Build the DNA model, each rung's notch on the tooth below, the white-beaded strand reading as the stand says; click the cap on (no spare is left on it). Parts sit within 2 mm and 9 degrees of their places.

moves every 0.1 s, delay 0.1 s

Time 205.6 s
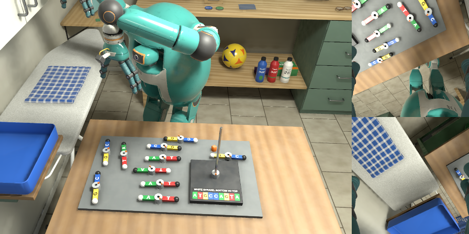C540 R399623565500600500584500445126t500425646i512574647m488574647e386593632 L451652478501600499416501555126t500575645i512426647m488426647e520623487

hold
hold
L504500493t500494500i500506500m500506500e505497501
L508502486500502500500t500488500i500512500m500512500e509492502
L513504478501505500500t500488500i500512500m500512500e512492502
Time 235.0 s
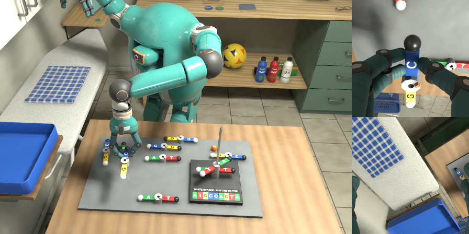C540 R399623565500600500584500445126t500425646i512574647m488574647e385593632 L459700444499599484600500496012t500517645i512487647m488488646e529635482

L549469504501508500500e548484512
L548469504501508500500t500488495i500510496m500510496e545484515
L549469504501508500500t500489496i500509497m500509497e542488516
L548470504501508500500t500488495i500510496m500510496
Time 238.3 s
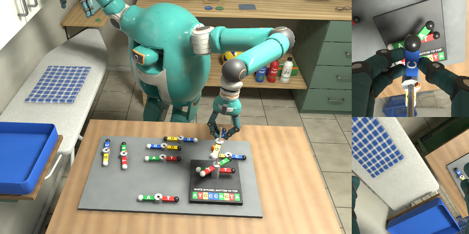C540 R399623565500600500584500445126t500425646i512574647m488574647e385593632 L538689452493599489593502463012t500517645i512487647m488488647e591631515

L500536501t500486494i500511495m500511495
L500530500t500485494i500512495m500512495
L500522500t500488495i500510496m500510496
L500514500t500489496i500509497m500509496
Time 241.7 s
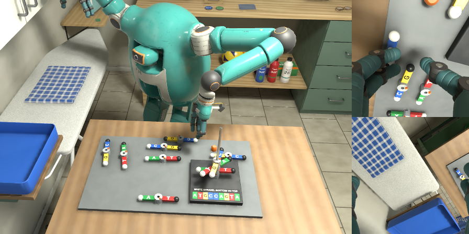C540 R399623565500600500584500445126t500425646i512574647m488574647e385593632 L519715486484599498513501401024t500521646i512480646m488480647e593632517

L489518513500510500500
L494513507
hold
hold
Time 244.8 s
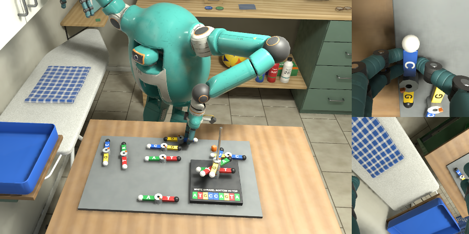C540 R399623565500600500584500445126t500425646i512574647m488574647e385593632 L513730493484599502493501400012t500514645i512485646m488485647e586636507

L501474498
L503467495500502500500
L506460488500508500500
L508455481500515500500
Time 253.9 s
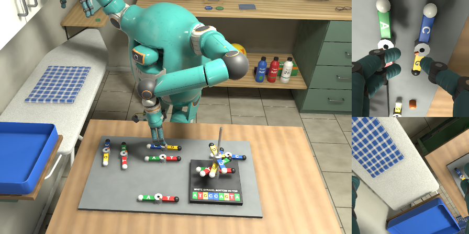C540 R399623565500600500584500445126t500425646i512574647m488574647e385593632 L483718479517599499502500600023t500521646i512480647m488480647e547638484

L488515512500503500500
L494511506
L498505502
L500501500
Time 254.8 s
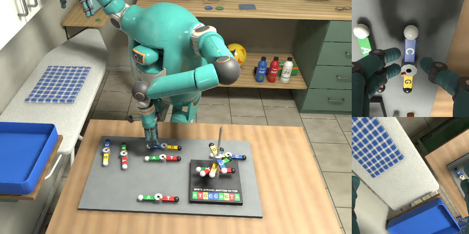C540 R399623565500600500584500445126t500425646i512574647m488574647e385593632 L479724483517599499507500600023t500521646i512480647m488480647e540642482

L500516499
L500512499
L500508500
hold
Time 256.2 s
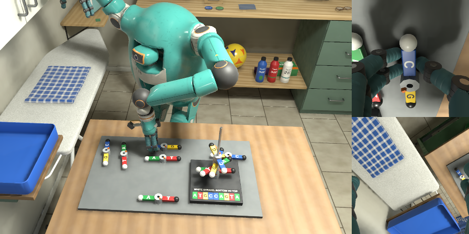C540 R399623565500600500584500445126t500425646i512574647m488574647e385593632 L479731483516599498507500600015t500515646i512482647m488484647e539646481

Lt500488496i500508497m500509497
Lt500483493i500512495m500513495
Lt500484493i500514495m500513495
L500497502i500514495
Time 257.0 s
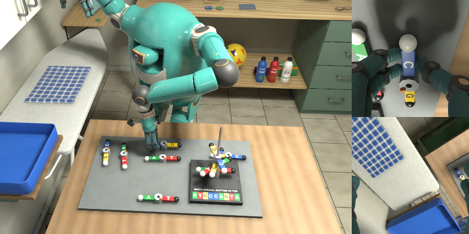C540 R399623565500600500584500445126t500425646i512574647m488574647e385593632 L479726483516599499507500600012t500512646i512483647m488484647e540644481

L514460482500478500500
L518460475500468501500
L522462474500463501500
L524463474500461500500
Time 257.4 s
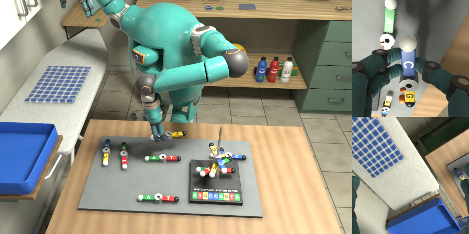C540 R399623565500600500584500445126t500425646i512574647m488574647e385593632 L485709476515599503478500597012t500512646i512483647m488484647e549636485

L525464474500460500500
L527464475499460500500e520488511
L529464476499461500500e519487512
L529464478499461499500
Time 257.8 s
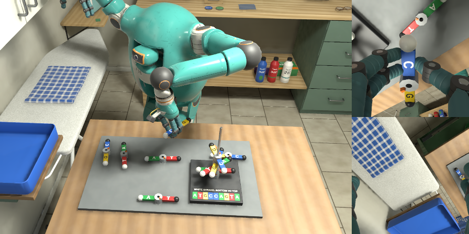C540 R399623565500600500584500445126t500425646i512574647m488574647e385593632 L496693464510599511426501567012t500512646i512483647m488484647e558631489

L530464480499461499500
L531465481500461499500
L532465482500461500500
L533467483499461499500
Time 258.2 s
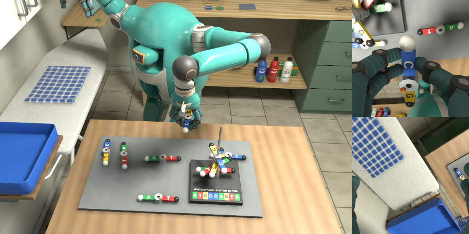C540 R399623565500600500584500445126t500425646i512574647m488574647e385593632 L509677455503599514401502514012t500512646i512483647m488484647e566627494

L535469484499460499500
L536473483500460499500
L539478481500461499500
L537488481500466498500
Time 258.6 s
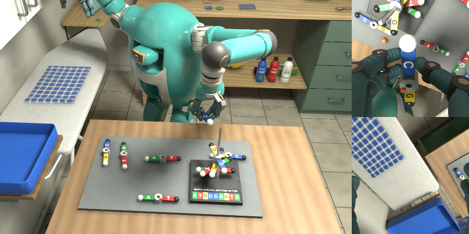C540 R399623565500600500584500445126t500425646i512574647m488574647e385593632 L526662447495599512414502448012t500512646i512483647m488484647e572625499

L534498481500474499500
L527506483500485499500
L519508487500494499500e499499500
L510507491
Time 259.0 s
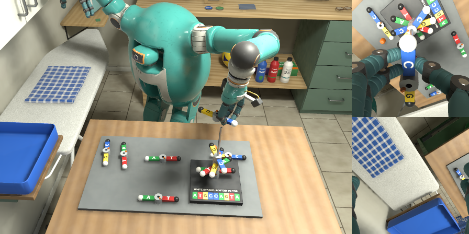C540 R399623565500600500584500445126t500425646i512574647m488574647e385593632 L539661440492599510436503424012t500512646i512483647m488484647e573626499

L503504496
L500504499
hold
hold
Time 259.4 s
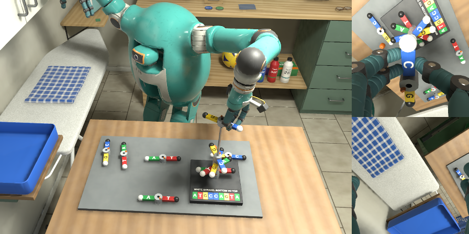C540 R399623565500600500584500445126t500425646i512574647m488574647e385593632 L542664438493599510436503423012t500512646i512483647m488484647e573626499

hold
L500503500500502500500
L499507499501504500500
L499509499
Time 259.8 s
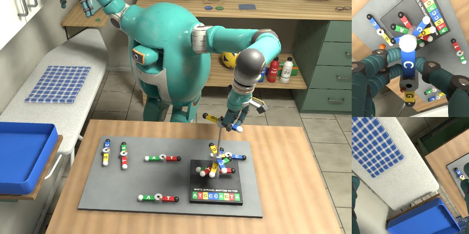C540 R399623565500600500584500445126t500425646i512574647m488574647e385593632 L542665438493599511435504424012t500512646i512483647m488484647e573626499

L499509500501502500500
L500508500
L501509500
L501513500
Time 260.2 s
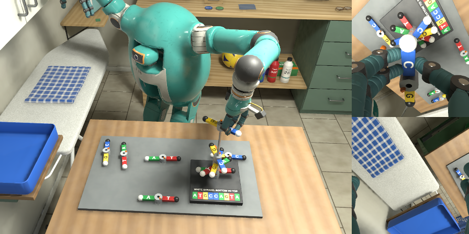C540 R399623565500600500584500445126t500425646i512574647m488574647e385593632 L542669437494599512433505426012t500512646i512483647m488484647e573627499

L500517500
L500525500500499501500
L500531500
L500535500
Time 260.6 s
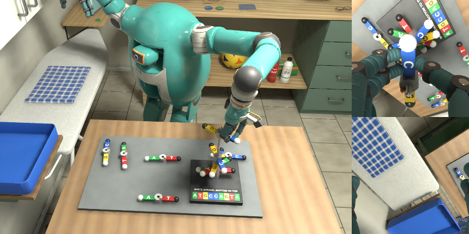C540 R399623565500600500584500445126t500425646i512574647m488574647e385593632 L542678438493599512433504426012t500513646i512483647m488485647e575629499

L500537500
L500534500501500501500
L500528500
L500520500
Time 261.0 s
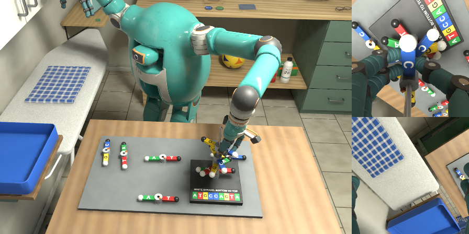C540 R399623565500600500584500445126t500425646i512574647m488574647e385593632 L542693438492599513433504426012t500513646i512483647m488485647e576632499

L500513500
L500508500
L500506500
L500503500
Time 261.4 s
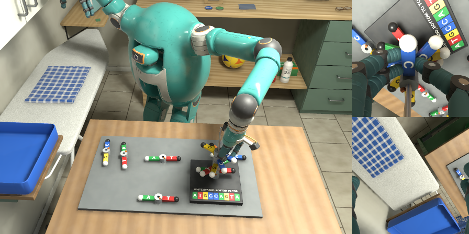C540 R399623565500600500584500445126t500425646i512574647m488574647e385593632 L542699438492599513433504426012t500513646i512483647m488485647e577634499

L500501500
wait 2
Lt500492497i500507498m500507498
Lt500501500i500501500m500501500
Lt500502500i500498500m500498500
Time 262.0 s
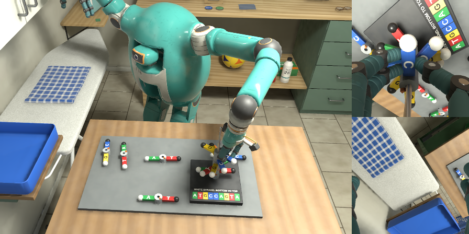C540 R399623565500600500584500445126t500425646i512574647m488574647e385593632 L542699438492599513433504426012t500513646i512483647m488484647e577634499

Lt500502500i500497500m500497500
Lt500503500i500496500m500496500
Lt500507500i500496500m500495500
Lt500506500i500499500m500498500
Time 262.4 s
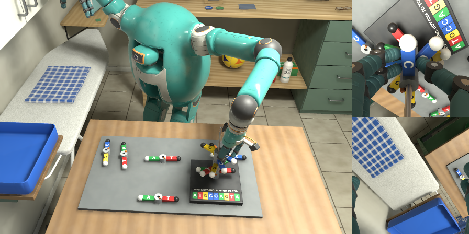C540 R399623565500600500584500445126t500425646i512574647m488574647e385593632 L542699438492599513433504426019t500516646i512479647m488481647e577634499

Lt500503499i500501499
hold
hold
L501496499
L504489497
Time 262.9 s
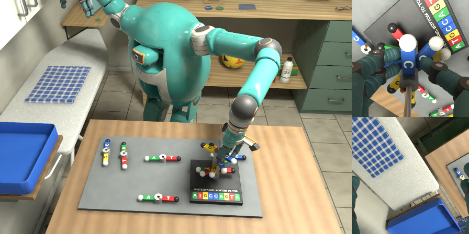C540 R399623565500600500584500445126t500425646i512574647m488574647e385593632 L542698438492599513433504426024t500521645i512480646m488479647e577634499

L507484494500501500500
L510484491
L509488491500502500500
L503494491500503500500
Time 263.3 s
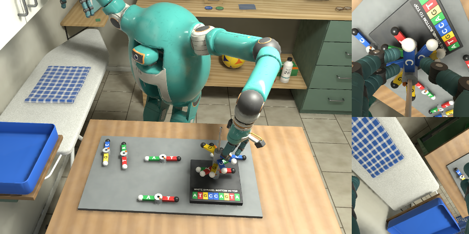C540 R399623565500600500584500445126t500425646i512574647m488574647e385593632 L545693435492599513432504426024t500521645i512480646m488479647e576633498

L492500491500508500500e487498492
L482505492500516500500
L473509493500525500500
L468512494500533500500
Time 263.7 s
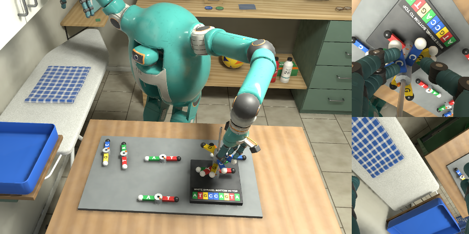C540 R399623565500600500584500445126t500425646i512574647m488574647e385593632 L539694431495599515417504445024t500521645i512480646m488479647e568634493

L465514494499537501500
L463513494499539501500
L463514494500539501500
L463514494500539501500
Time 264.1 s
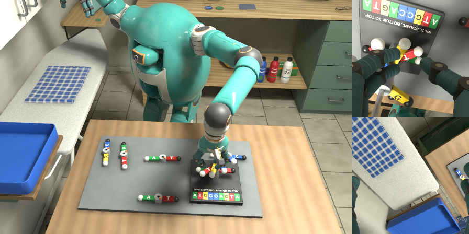C540 R399623565500600500584500445126t500425646i512574647m488574647e385593632 L525699428502599516400503492024t500521645i512480646m488479647e559636488

L463514494500539501500
L464513495500539500500e467506491
L464513495500539500500e467506493
L463513495500539501500e467508494
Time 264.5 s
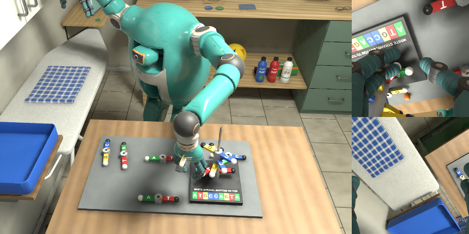C540 R399623565500600500584500445126t500425646i512574647m488574647e385593632 L510705426510599513413502549024t500521645i512480646m488479647e544640483

L463515495500539501500
L464515495500539500500
L465516495500539500500
L465516495500539500500
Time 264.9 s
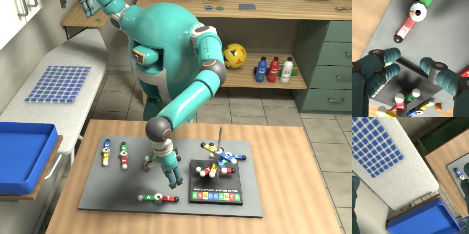C540 R399623565500600500584500445126t500425646i512574647m488574647e385593632 L492713423516599506462501593024t500521645i512480646m488479647e526646480

L466516495500535500500
L468518495500527500500
L475519496500517500500
L484517498500508500500
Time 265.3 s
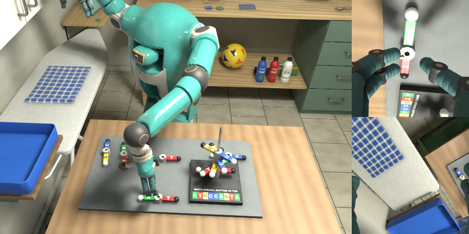C540 R399623565500600500584500445126t500425646i512574647m488574647e385593632 L478720421517598499502500600024t500521645i512480646m488479647e512653482

L492511498
L497505499
hold
hold
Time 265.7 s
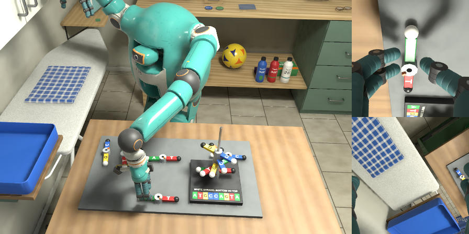C540 R399623565500600500584500445126t500425646i512574647m488574647e385593632 L476723421517599499504500600024t500521645i512480646m488479647e508655482

L501506500
L500513500
L500516500
L500516500
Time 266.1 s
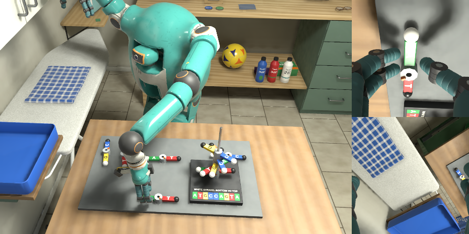C540 R399623565500600500584500445126t500425646i512574647m488574647e385593632 L476727421517599499504500600024t500521645i512480646m488479647e508657482

L500512500
L500508500
hold
hold
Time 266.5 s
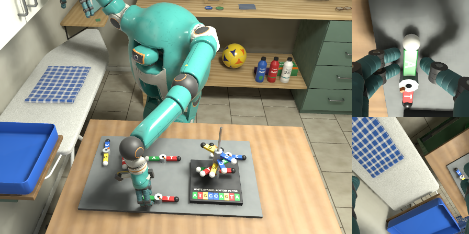C540 R399623565500600500584500445126t500425646i512574647m488574647e385593632 L476731421517599499504500600024t500521645i512480646m488479647e507660483

hold
Lt500496500i500504500m500506499
hold
Lt500496500i500504500m500506499
Lt500496500i500505500m500505500
Lt500496500i500505500m500499500
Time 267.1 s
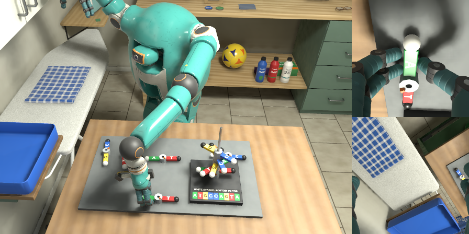C540 R399623565500600500584500445126t500425646i512574647m488574647e385593632 L476731421517599499504500600016t500517645i512482647m488484646e507660483

Lt500501500i500505500m500499500
Lt500499500i500501500m500501500
Lt500494498i500505498m500506498
Lt500488495i500509496m500510496
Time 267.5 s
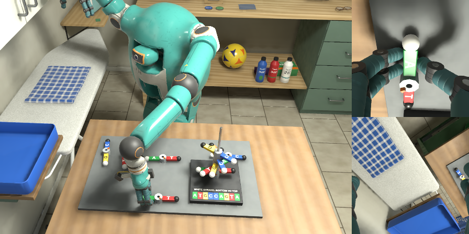C540 R399623565500600500584500445126t500425646i512574647m488574647e385593632 L476731421517599499504501600016t500517646i512484647m488484647e507660483

Lt500485493i500512495m500513495
L500496500
L500488500
L501477502500499500500
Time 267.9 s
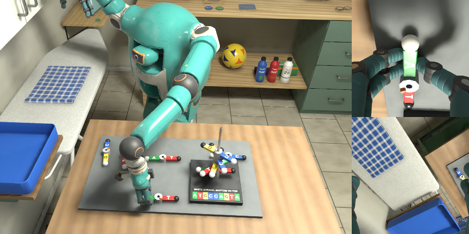C540 R399623565500600500584500445126t500425646i512574647m488574647e385593632 L476730421517599499504500600012t500514645i512485646m488486646e507659483

L502468505500498500500
L503463506500490500500
L505461506501478500500
L507462506501469501500
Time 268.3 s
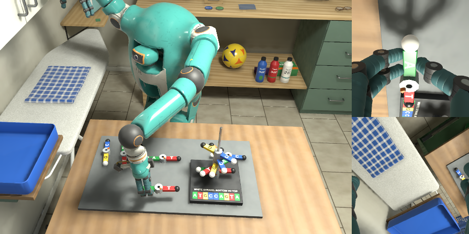C540 R399623565500600500584500445126t500425646i512574647m488574647e385593632 L477716423517599501493501600012t500514645i512485646m488486646e512649482

L508464505500463501500
L510465506500461500500
L512466507500461500500
L513466509500460500500
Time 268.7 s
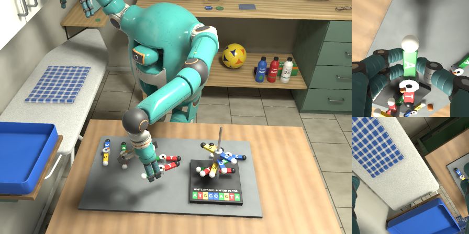C540 R399623565500600500584500445126t500425646i512574647m488574647e385593632 L480702425514599508448501585012t500514645i512485646m488486646e515643482

L515467509500460500500
L516466511500460500500e528477503
L518466513500460499500
L521467514500460499500
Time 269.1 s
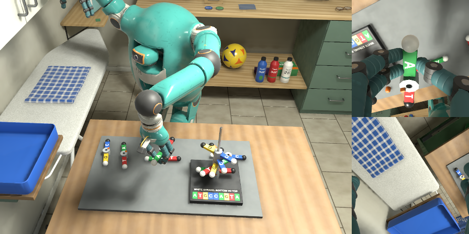C540 R399623565500600500584500445126t500425646i512574647m488574647e385593632 L486687429507599513409501540012t500514645i512485646m488486646e526635482

L524468514500460500500
L529470514500461500500
L534472514500460499500
L538476514500460499500
